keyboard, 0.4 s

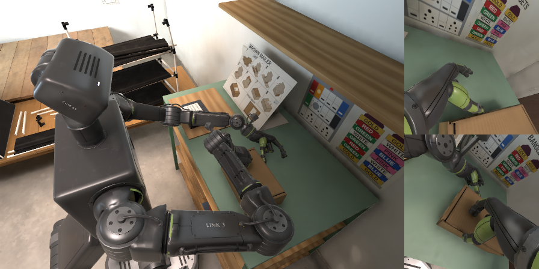R 125 733 502, -3 100 -2, 93 4 37, 54, tips 14 11 124, 24 81 125, 6 80 125, -10 41 62, -21 40 57. L 301 769 567, 28 44 -85, -91 -16 -39, 90, tips 15 6 124, 24 -100 126, 6 -99 126, -10 -40 66, -21 -39 60. Base. Camera 1611, -1 74 68, 100 1 0

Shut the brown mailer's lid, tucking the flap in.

R> a2 f2 k1 j4 x1
